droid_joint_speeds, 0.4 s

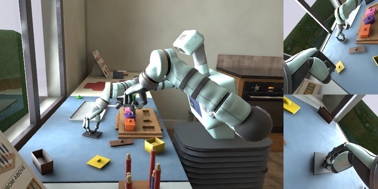R joints 100 18 -61 66 76 -81 65, 650 119 823, 0 0 -100, 88 47 0, 9, tips 13 28 104, 20 51 105, 5 50 104. L joints 24 97 28 112 135 -95 34, 476 354 1001, 0 0 -100, -87 49 0, 0, tips 18 -37 68, 14 -41 105, 5 -37 63. Torso joints 104. Base. Camera 512 1026 1247, -8 -96 -26, -100 7 5

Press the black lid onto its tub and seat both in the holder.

[0.00, 0.19, 0.07, 0.25, 0.14, -0.13, -0.01, 1.00, 0.000, -0.005, 0.003, 0.002, 0.007, 0.004, -0.002, 0.002, 0.000, 0.00, 0.01, -0.01, 0.00, 0.00, 0.01, 0.00, 1.00, 0.000, 0.000, 0.000, 0.000, 0.000, 0.000, 0.000, 0.000, 0.000, 0.000, 0.000, 0.000, 0.000]
